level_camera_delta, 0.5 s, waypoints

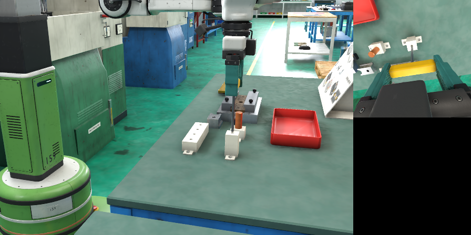R 138 217 905, 0 100 0, -27 0 -96, 83. Base. Camera 398, 0 31 95, 100 1 0

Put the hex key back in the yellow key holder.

R501515500500500500491
